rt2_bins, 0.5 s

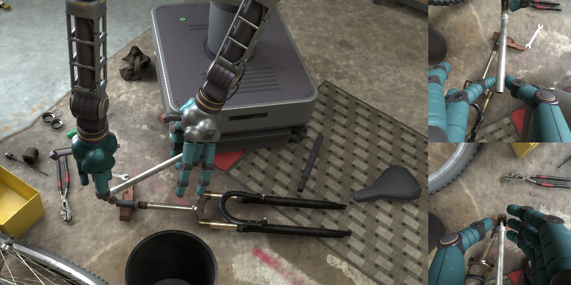R 499 -523 191, 1 -6 -100, -99 -16 0, 34, tips 0 -32 232, 37 29 234, 0 31 234, -37 30 234. L 465 -269 227, 7 -36 -93, -99 -17 0, 13, tips 0 24 231, 37 -126 232, 0 -17 234, -37 -124 232. Camera 1372 -420 1402, -62 18 -76, 20 98 7

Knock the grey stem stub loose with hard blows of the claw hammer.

0 119 157 127 161 134 128 205 128 126 128 128 131 128 128 130 128 128 131 128 128 128 128 128 128 128 254 128 128 128 128 128 128 128 128 128 128 128 128
